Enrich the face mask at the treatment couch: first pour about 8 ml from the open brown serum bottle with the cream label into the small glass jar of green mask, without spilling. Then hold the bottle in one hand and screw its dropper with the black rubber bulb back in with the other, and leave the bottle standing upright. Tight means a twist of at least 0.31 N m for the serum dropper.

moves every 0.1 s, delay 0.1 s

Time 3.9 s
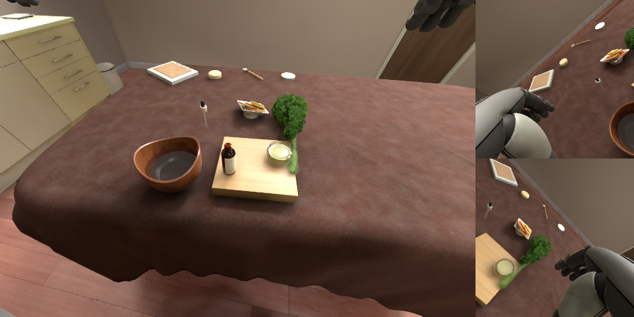C547 R540507289500600500508500600081t513490603i518589604m503590605r489590602l476588586e613491257 L434505311500600500492500400081t513510603i518411604m503410605r489410602l476412586e375509260

hold
R498504502500499502500t500503501i500497501m500496500r500496500l500497501
R496509506499498505500t500507501i500493501m500493500r500493500l500495503
R493516511498497509500t500510501i500490501m500490500r500490500l500493504
R490523515497495514500t500511500i500490500m500490500r500490500
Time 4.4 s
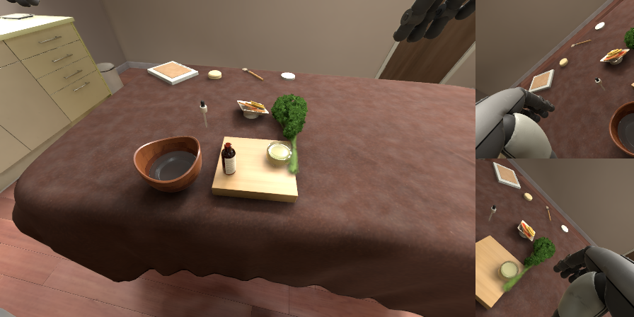C547 R538511292493600499505502600073t513497605i518581606m503583605r490583602l476583588e615495258 L434505311500600500492500400081t513510603i518411604m503410605r489410602l476412586e375509260

R488527517497494516500t500510500i500490500m500489500r500490500l501494503
R488528518497494516500t500510500i500490500m500489500r500490500l501493502
R487528518497494517500t500513500i500494500m500496500r500494500l500492502
R487529518498494517500t500501500i500501500r500499500l500499500e509526496
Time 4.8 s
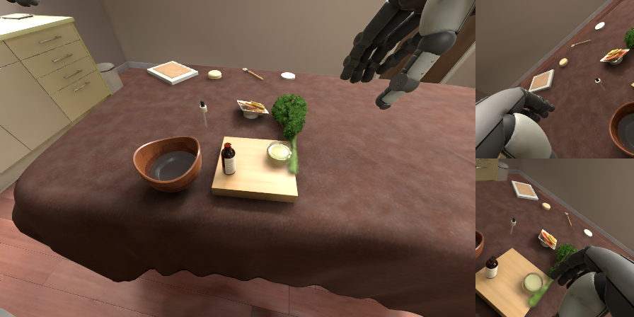C547 R532523299469595492495507600047t513510605i518569606m503570605r490570602l478572593e619507259 L434505311500600500492500400081t513510603i518411604m503410605r489410602l476412586e375509260

R487529518498494516500t500501500i500499500m500498500r500498500l499501499
R487528518497495516500t501511498i500493499m500496499l499500499
R487529518497495517500t502526495i500485498m500492499l499500499
R487529518497494517500t500498500i500500499m500499500l499502499
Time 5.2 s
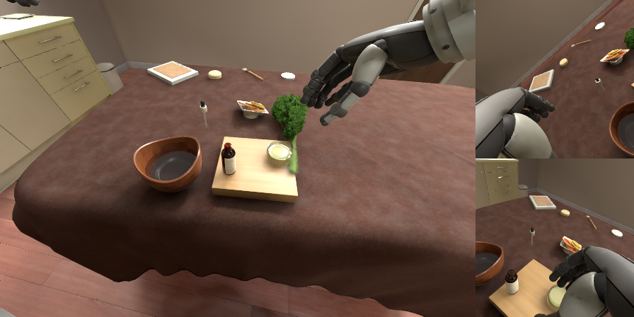C547 R525535307448584484484509598030t514522603i518562605m503567605r490569602l477568593e622518258 L434505311500600500492500400081t513510603i518411604m503410605r489410602l476412586e375509260

R487529518497494517500t499488502i500506501m500502501l499503499
R487529518497494516500t499484502
R486530518497494516500
R486529519497495517500e495523509
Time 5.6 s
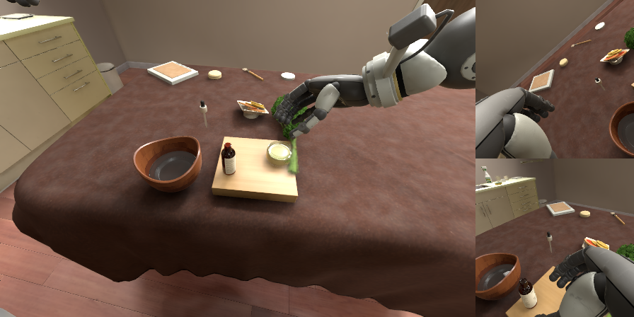C547 R519547314431568475473508596045t513511605i518568606m503568605r490569602l477568593e621530260 L434505311500600500492500400081t513510603i518411604m503410605r489410602l476412586e375509260

R486529519497495517500e493524510
R486529518498494516500l500503499
R486530518498494516500
R486530518497494516500
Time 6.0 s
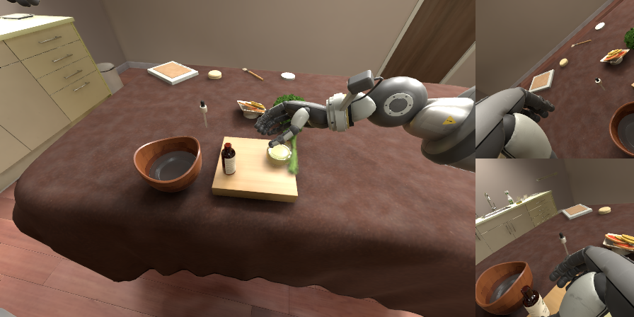C547 R512559322419548466463504593046t513510605i518568606m503568605r490569602l478568593e617543265 L434505311500600500492500400081t513510603i518411604m503410605r489410602l476412586e375509260

R488526515497495514500
R491518511498497511500l499503499
R495510506500498506500l499503499
R498504502500499502500l499503499
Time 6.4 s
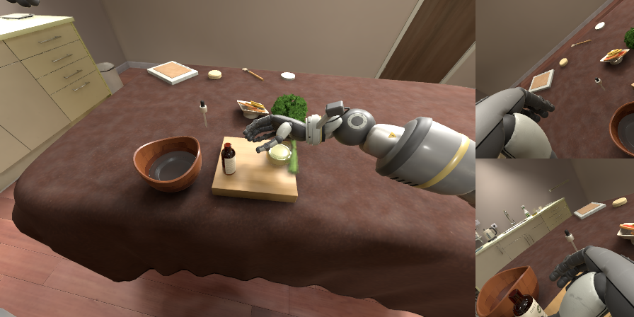C547 R508567327415533460457500590046t513510605i518568606m503568605r490569602l478568593e611557268 L434505311500600500492500400081t513510603i518411604m503410605r489410602l476412586e375509260

Rl499503499
Rl499503499
Rl499503499
R496503498l499503499
R491508496t500501500m500499500l499504498
R485512492r500498500
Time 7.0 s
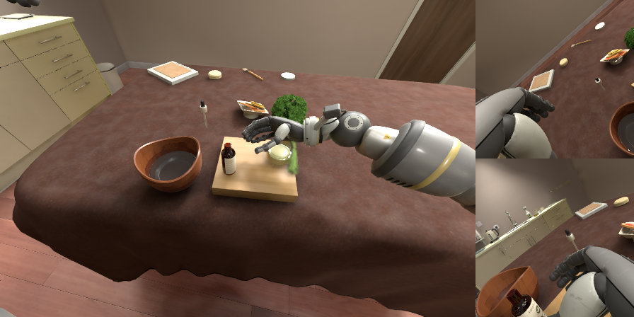C547 R507568327415532459457500590046t513510605i518568606m503568605r490569602l477568593e610558269 L434505311500600500492500400081t513510603i518411604m503410605r489410602l476412586e375509260

R480513490t500511499i500495499m500497499l500500498
R477511489t500502500i500498500m500498500l500505498e493501509
R476506489t500506500i500496500m500497500r500499500l500501498e493497511
R478503490t500497500i500501500m500500501l499499499e494495511
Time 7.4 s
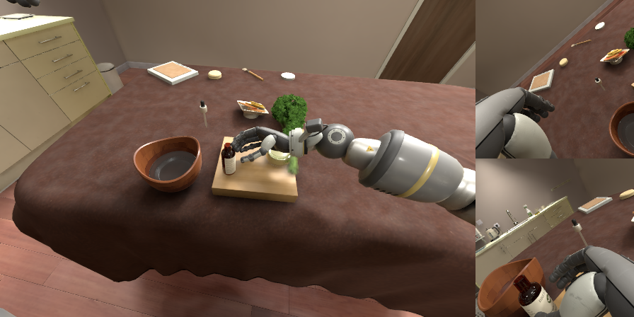C547 R498573322415532459457500590038t513515604i518566605m503566605r490567602l477571592e607559272 L434505311500600500492500400081t513510603i518411604m503410605r489410602l476412586e375509260

R482501491m500501500e494494510
R489501494i500501500m500501500l500498500
hold
R499500500
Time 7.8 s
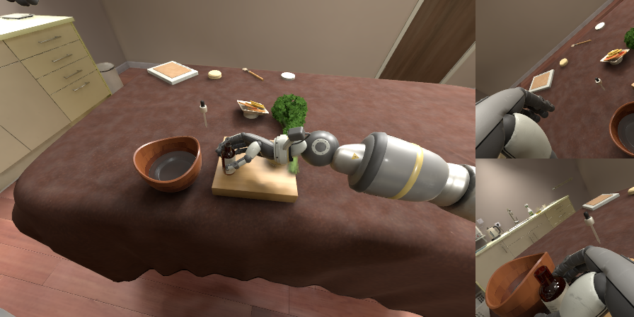C547 R492574319415532459457500590040t513513604i518566605m503566605r490567602l477568591e606557274 L434505311500600500492500400081t513510603i518411604m503410605r489410602l476412586e375509260

hold
Rm500499500l500499500
Rt500504500i500496500m500496500r500496500l500495500
Rt500505500i500495500m500495500r500495500l500494500
Ri500495500m500495500r500495500l500494500
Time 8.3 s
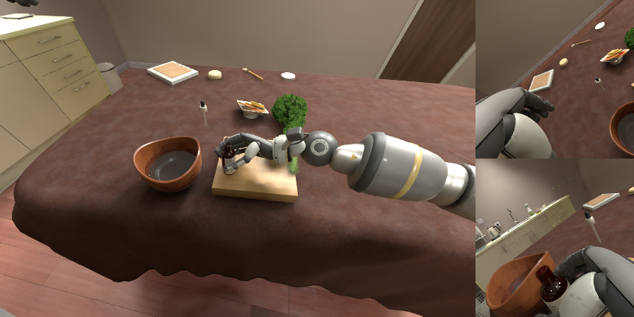C547 R492574319415532459457500590036t513515604i518564605m503564605r490564602l477565591e606557275 L434505311500600500492500400081t513510603i518411604m503410605r489410602l476412586e375509260

Rt500504500i500495500m500495500r500495500l500494500
Rt500504500i500495500m500495500r500495500l500495500
Rt500504500i500495500m500495500r500495500l500495500
Rt500504500i500495500m500494500r500494500l500495500
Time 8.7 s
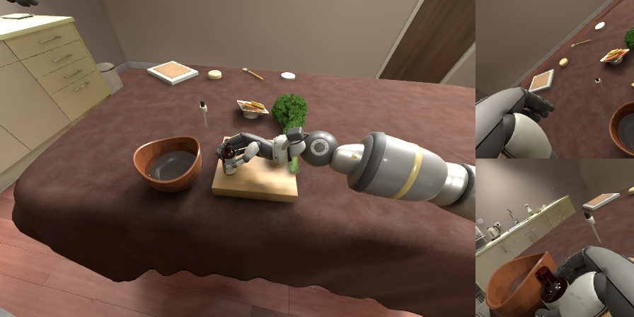C547 R492574319415533459457500590025t513520604i518557605m503557605r490558602l477558591e606557275 L434505311500600500492500400081t513510603i518411604m503410605r489410602l476412586e375509260

Rt500501500i500495500m500494500r500494500l500495500
Rt500499500i500495500m500494500r500500499l500499500
Ri500494500m500494500r500501499l500501500
Ri500494500m500494500
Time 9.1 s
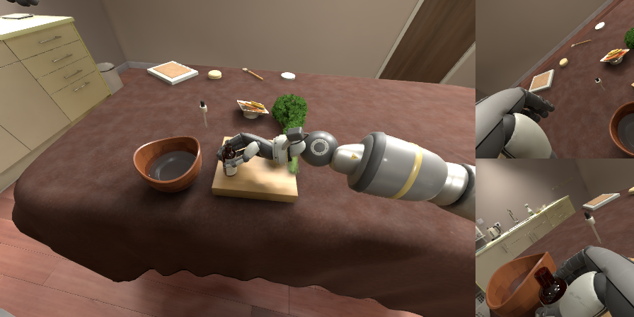C547 R492574319415533459457500590019t513519605i518551606m503550606r490555602l476554592e606557275 L434505311500600500492500400081t513510603i518411604m503410605r489410602l476412586e375509260

Ri500494500m500499499
Rt500503500i500497500m500498499
Rt501512498i500496498m500497498
Rt501520495i499492496m500495498r500499500l501499500
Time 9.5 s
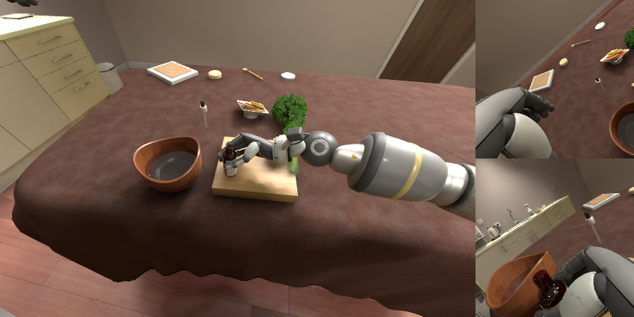C547 R492574319415532459457500590018t513517605i518548606m503548606r489556602l476555592e605557275 L434505311500600500492500400081t513510603i518411604m503410605r489410602l476412586e375509260

Rt502523493i499490495m500494497r500498500
Rt502520494m500493497
Rt501517495i499489496m501492497r500498500
Rr500497499l500498500
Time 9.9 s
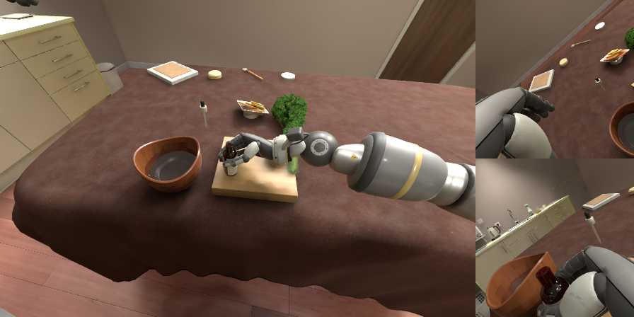C547 R492574319415533459457500590011t513524603i517547605m503548605r489555602l477555592e606557275 L434505311500600500492500400081t513510603i518411604m503410605r489410602l476412586e375509260

Ri500489496
hold
R500495500t500513497i500491497m500494497r500499500l500498500
R500487500t500511498i499493498m500495498
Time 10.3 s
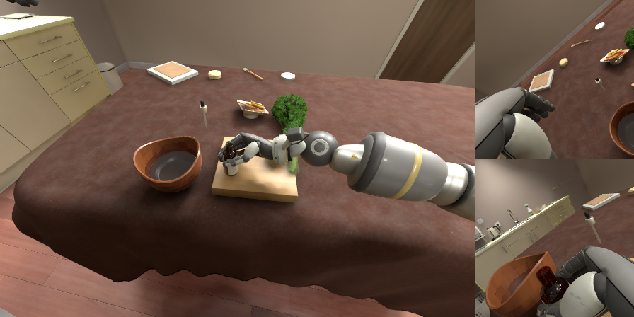C547 R492574319415533459457500590011t513523603i518547605m504547605r489554602l477554592e606556275 L434505311500600500492500400081t513510603i518411604m503410605r489410602l476412586e375509260

R503478501502500498500t500510498
R507471503503500494500t500510498i500494498m500496498
R513474505505500490500t500510498l501498500
R518486507507500486500t500509498
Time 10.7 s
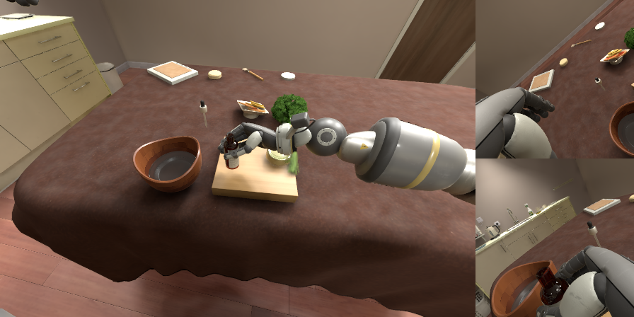C547 R494564320417539461457500590013t513522604i518547605m504547606r489554602l476554592e608545276 L434505311500600500492500400081t513510603i518411604m503410605r489410602l476412586e375509260

R521495508507500484500
R522498509508500483500l501498499e506473497
R522499508508500483500t499509498e505475497
R521499508508500483500m500497499
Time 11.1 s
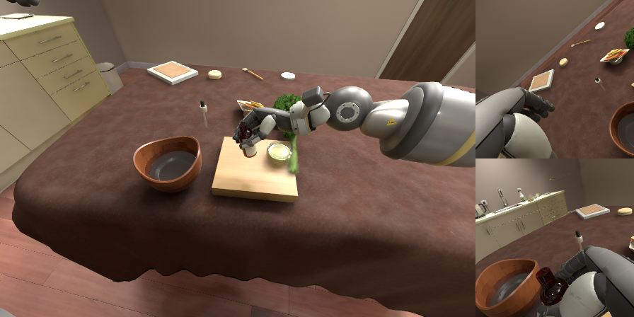C547 R503562324429562467457500590013t513521604i518547605m504547605r489554602l477553592e611533275 L434505311500600500492500400081t513510603i518411604m503410605r489410602l476412586e375509260

R521501508508500483500
R521502509508500483500i499495499l501500500
R521503508508499483500
R520504508508500483500
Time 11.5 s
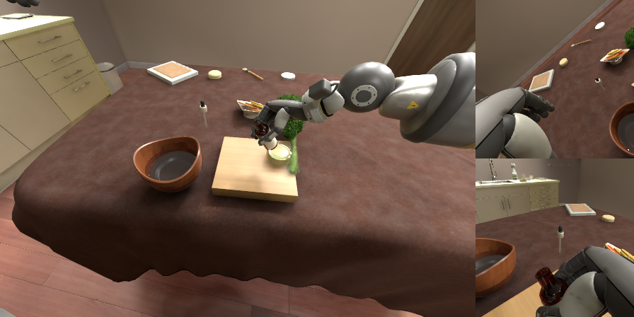C547 R513564328447581475457500590014t513521604i518547606m504547606r489554602l477553592e613527274 L434505311500600500492500400081t513510603i518411604m503410605r489410602l476412586e375509260

R520506508508500483500i500494498
R520507508508500483500
R520509508508500484500
R520510508508500484500e499491500
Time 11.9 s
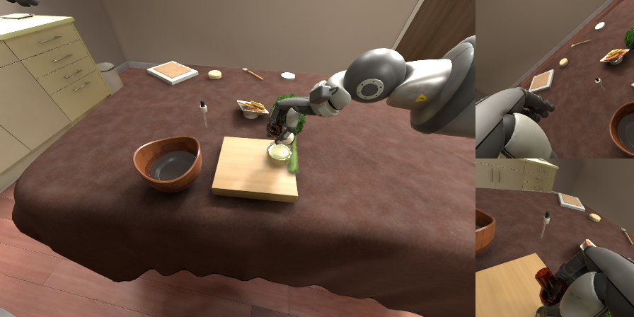C547 R523567332470594486457500590014t513521604i518547606m503547606r489554602l477554592e613524273 L434505311500600500492500400081t513510603i518411604m503410605r489410602l476412586e375509260

R520511508508500483500
R520511508508500483500
R518510507507500485500
R514508505505500488500t500509499l499500500
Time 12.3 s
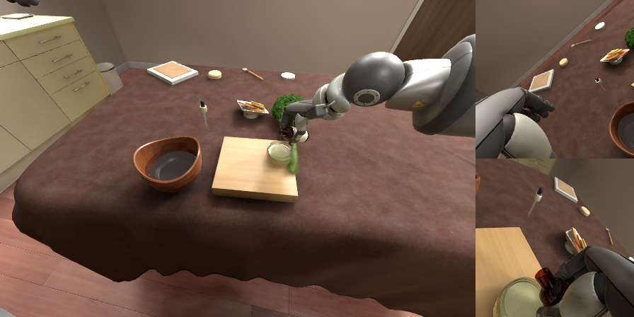C547 R532572335494600498457500590014t513521604i518547606m503547606r489554602l477554592e612521274 L434505311500600500492500400081t513510603i518411604m503410605r489410602l476412586e375509260

R509505503503500492500
hold
hold
Rt501510498i499495498m500497499l501498500
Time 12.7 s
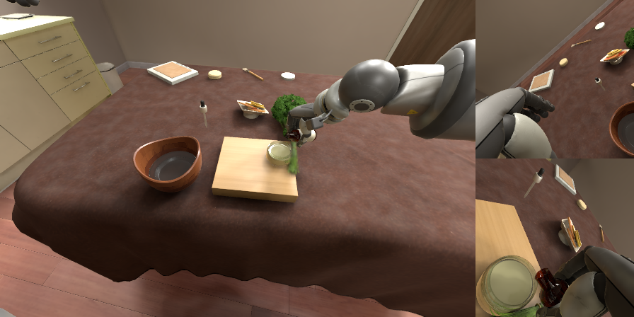C547 R536574337503600502457500590014t513520605i518547606m503547606r489554602l476554592e612521274 L434505311500600500492500400081t513510603i518411604m503410605r489410602l476412586e375509260

hold
hold
hold
hold
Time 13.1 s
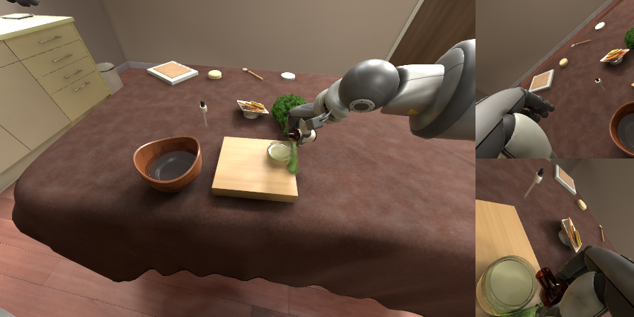C547 R536574337503600501457500590014t513521604i517547605m503547606r489554602l477553592e612521274 L434505311500600500492500400081t513510603i518411604m503410605r489410602l476412586e375509260

hold
hold
hold
hold
